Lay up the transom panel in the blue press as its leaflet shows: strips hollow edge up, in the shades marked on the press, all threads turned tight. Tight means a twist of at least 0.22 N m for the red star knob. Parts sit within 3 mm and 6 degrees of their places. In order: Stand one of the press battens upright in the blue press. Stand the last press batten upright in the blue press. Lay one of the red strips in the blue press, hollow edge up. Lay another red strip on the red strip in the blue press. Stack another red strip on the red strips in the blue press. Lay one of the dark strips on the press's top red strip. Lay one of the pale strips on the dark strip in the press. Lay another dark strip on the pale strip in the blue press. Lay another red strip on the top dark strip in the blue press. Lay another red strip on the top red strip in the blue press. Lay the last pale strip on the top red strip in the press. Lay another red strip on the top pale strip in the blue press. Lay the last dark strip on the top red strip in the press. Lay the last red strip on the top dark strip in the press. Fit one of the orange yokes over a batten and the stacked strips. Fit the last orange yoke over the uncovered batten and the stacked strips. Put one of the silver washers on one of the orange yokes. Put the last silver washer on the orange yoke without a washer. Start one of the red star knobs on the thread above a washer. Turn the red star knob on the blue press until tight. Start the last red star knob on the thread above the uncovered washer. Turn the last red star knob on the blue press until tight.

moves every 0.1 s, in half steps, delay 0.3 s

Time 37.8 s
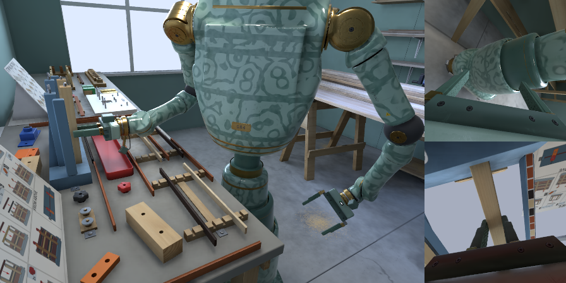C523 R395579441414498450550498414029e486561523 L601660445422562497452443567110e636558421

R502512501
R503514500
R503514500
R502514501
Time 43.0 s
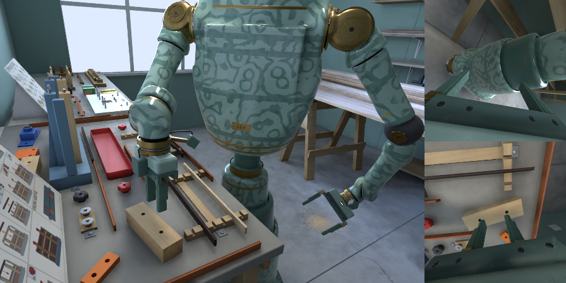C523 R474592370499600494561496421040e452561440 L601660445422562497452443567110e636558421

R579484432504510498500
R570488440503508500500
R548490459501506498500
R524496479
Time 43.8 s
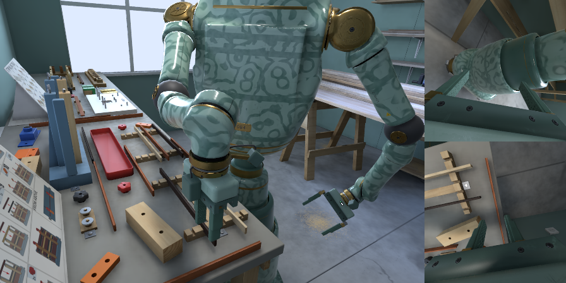C523 R501588347500600501551501414040e476542414 L601660445422562497452443567110e636558421

hold
R500508500500500500478
R500520500500502500500
R500538497
R498554496
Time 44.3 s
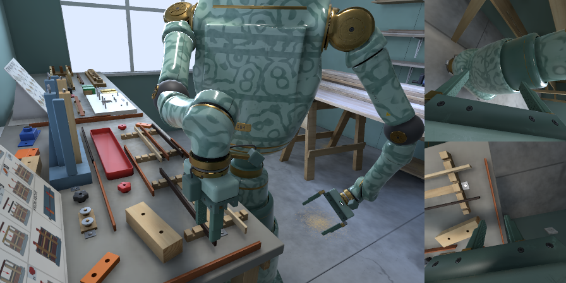C523 R501588347500600500551500414039e476542414 L601660445422562497452443567110e636558421

R498562496499502502500
R498564496
R498558496498502499500
R498548499498502499500
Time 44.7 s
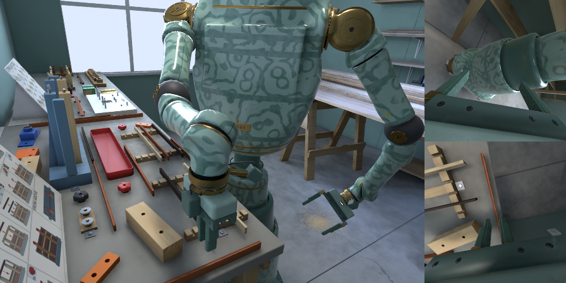C523 R501597346500600501550501413018e477542414 L601660445422562497452443567110e636558421

R498540499
R500534500
R500524500
R500514500
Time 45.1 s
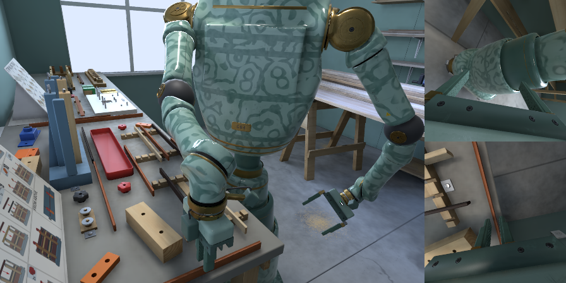C523 R500609346500600501549501413018e479541414 L601660445422562497452443567110e636558421

hold
hold
R500500500
hold
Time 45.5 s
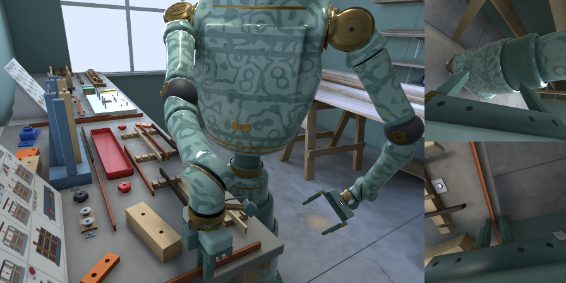C523 R500613345500600500549500413018e481540413 L601660445422562497452443567110e636558421

hold
R500500500500500500482
hold
hold
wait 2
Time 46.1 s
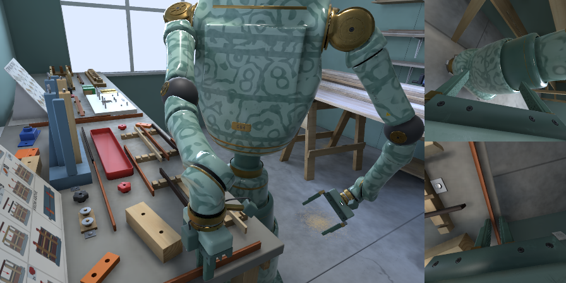C523 R500613345500600500549500413007e482539413 L601660445422562497452443567110e636558421

hold
R502494501
R502486501
R499468502
R496450502
R487438507500504500500
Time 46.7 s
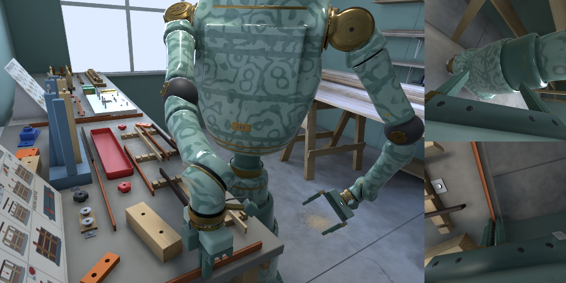C523 R501613345500600500549500413005e482539413 L601660445422562497452443567110e636558421

R475436516501510498500
R451434527503516500500
R430434537503522500500
R421434542502526501500
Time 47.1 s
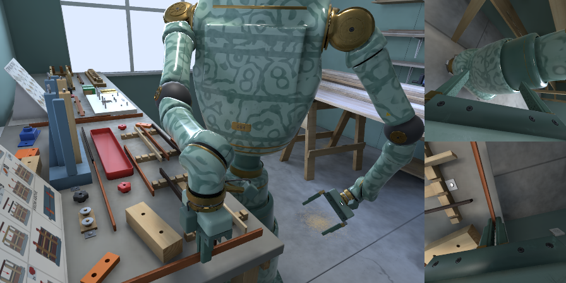C523 R499602346500600499547499412005e477543415 L601660445422562497452443567110e636558421

R417434544502526501500e449522529
R417434544502526501500e423500521
R418436543503526500500e385470514
R418434543503526500500e361442513
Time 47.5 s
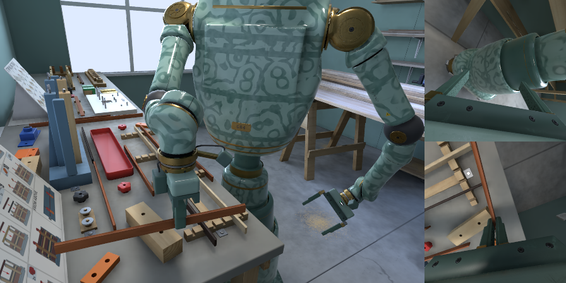C523 R485588354501600499532499405005e467550421 L601660445422562497452443567110e636558421

R419434545504526498500e358422519
R420434547504528498500e371410526
R419432545504528498500e386406532
R424438542504526498500e412418535
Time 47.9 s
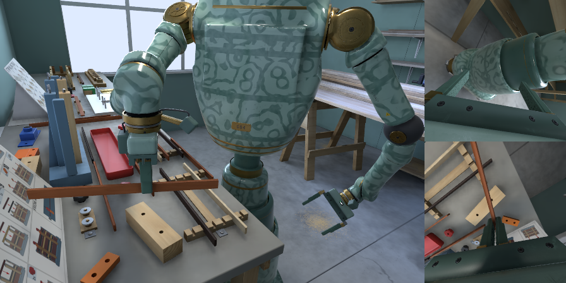C523 R468574363499600498515499401005e446546426 L601660445422562497452443567110e636558421

R433446537503522500500e436440536
R455462525501516498500
R476478514
R491490505502504501500
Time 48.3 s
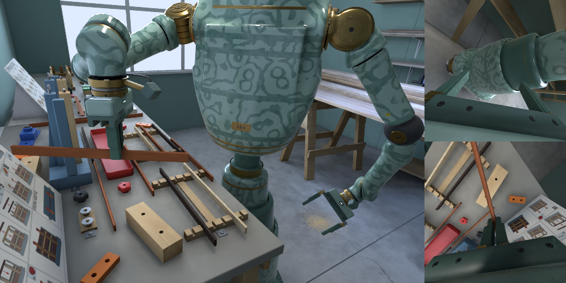C523 R452561372500600500495500400005e422528432 L601660445422562497452443567110e636558421

hold
R498498499500500500500
hold
R499500502
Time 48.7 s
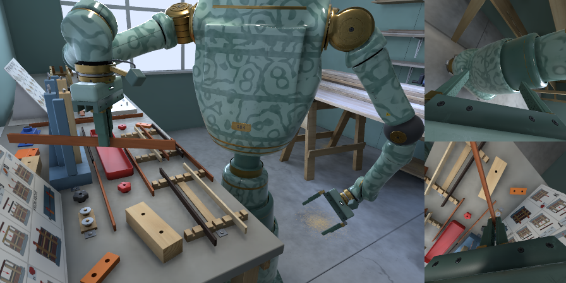C523 R447557374500600501490501401005e416523436 L601660445422562497452443567110e636558421

hold
R502490501e493474502 L500492500e503490502
R500474500e489440504 L498478499e507474508
R500458500e489420507 L500462500e509458512
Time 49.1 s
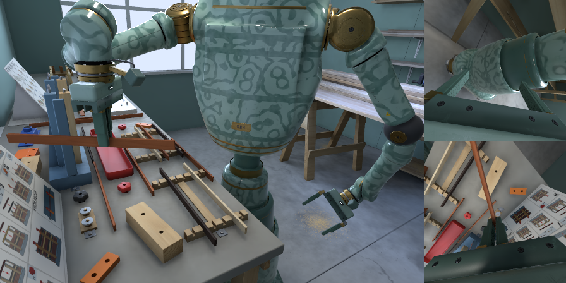C523 R447557374500600501490501400005e416523436 L601660445422562497452443567110e636558421

R500448503e492416507 L502450501e512448507
R499444502e495418506 L500444500e516444502
R500448500e499426504 L498448499e512446504
R501452498e502436504 L499452502e507452508
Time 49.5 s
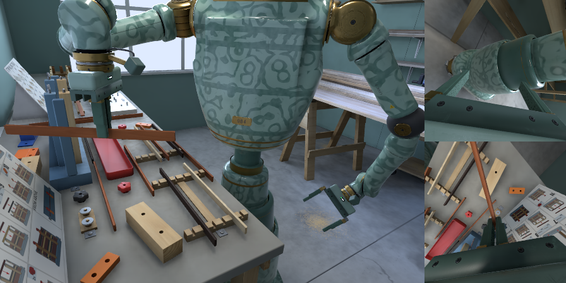C523 R447551374500600501490501400005e415513437 L601654445422562497452443567110e638553422

R500452500e502438504 L502452501e508452506
R500454500e502440504 L502454501e506452505
R502458501e502446504 L500458500e504456508
R500460500e502446504 L499458502e501458508
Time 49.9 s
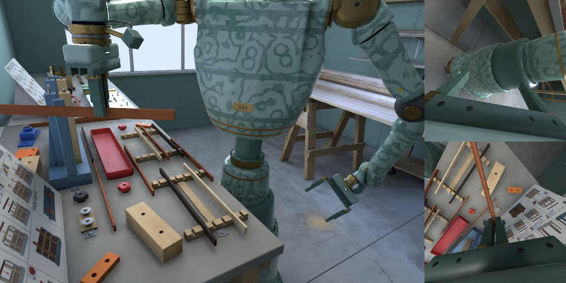C523 R447540374500600501490501401005e414497438 L601643445422562497452443567110e640542423

R500466500e502448504 L502464501e496462512
R500480500e502462501 L500478500e493476512
Re500482500 L500492500e497490508
hold
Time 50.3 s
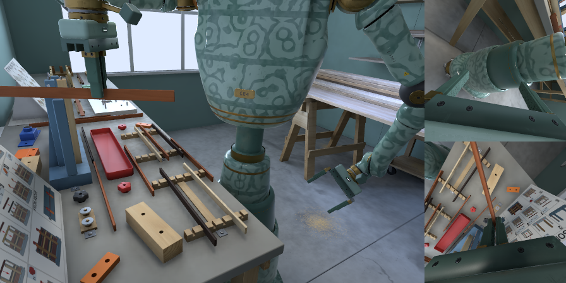C523 R447531374500600501490501401005e415484438 L601634445422562497452443567110e641532424

hold
hold
hold
B500500497
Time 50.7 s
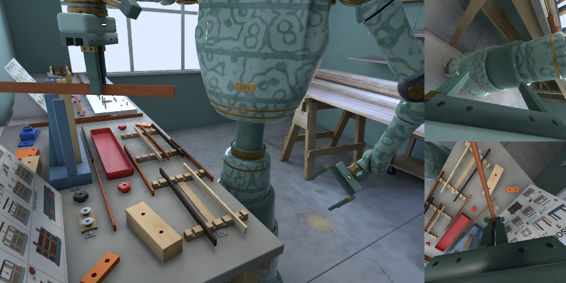C523 R447530374500600501490501401005e415480438 L601632445422562497452443567110e640529426

B500500485
B500500468
B500500453
B500501441
B500501434
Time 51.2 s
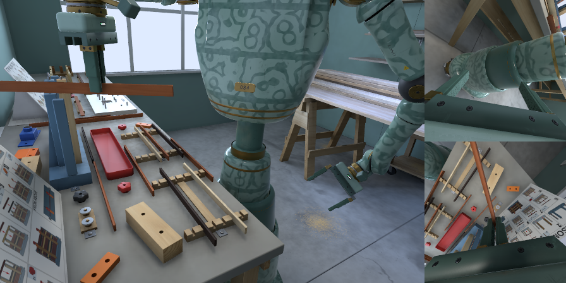C523 R446530376500600501488501401005e414479441 L601632444422562499453443568110e640529424

B501500433
B501500439
B500501448
B500500463
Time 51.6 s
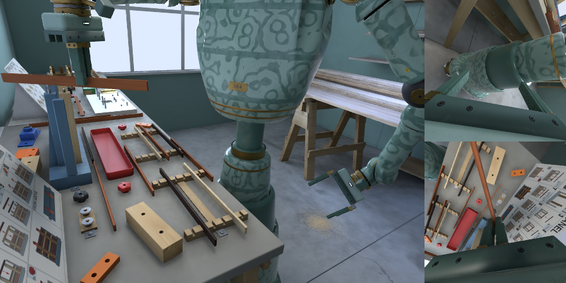C523 R432530392500600501472501404005e412479461 L596632434423562511465443574110e632529408

L502500501 B500500481
hold
hold
hold
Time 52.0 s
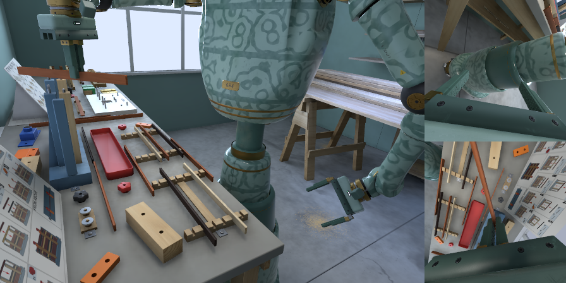C523 R421530409501600500458501409005e412480480 L590632425425562523476443579110e621529394

hold
R495498506500502500500
R488498516500506500500
R470496535502514501500
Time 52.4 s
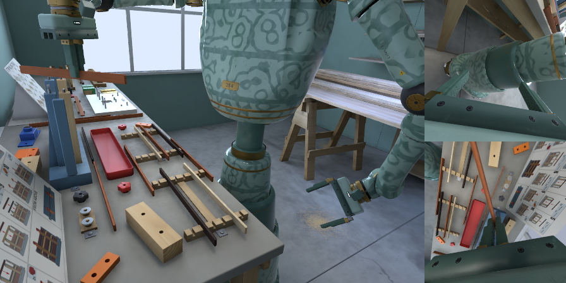C523 R421530410500600501457501410005e412479481 L590632425425562524477443579110e621529394

R452492554500522503500
R441490568502528504500
R435490576502532504500
R434492578503532502500
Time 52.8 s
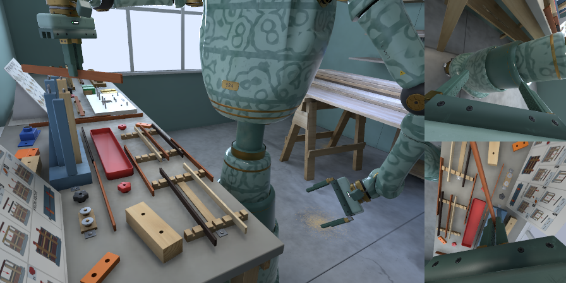C523 R418530413500600501453501412005e411479484 L590632425425562523477443579110e621529394

R434492578503532502500
R435496576503532502500
R432502577500532503500
R434510575500530500500
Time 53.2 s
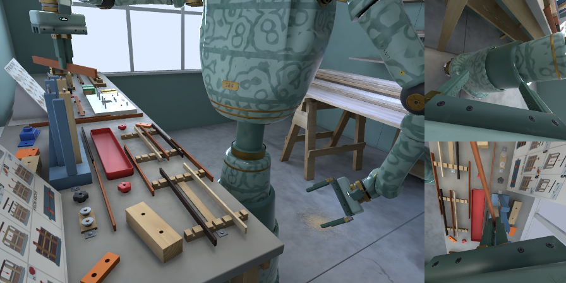C523 R405528428498600502435500424005e409476499 L590632425425562523477443579110e621529394

R439518572498528499500
R446530562497520498500
R453536550497512498500
R470530532497506498500
